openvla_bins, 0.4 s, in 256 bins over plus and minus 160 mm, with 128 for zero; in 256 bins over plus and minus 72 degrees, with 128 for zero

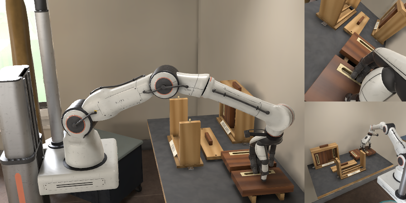R 422 279 1510, 6 98 21, -9 -20 97, 43, tips 21 33 177, 30 97 177, 6 97 176, -18 101 173, -39 104 155. Base. Camera 880, -3 -94 -35

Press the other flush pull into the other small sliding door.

129 101 118 128 128 128 97 128 128 128 128 130 128 128 129 128 128 128 128 128 128 128 128 128 128
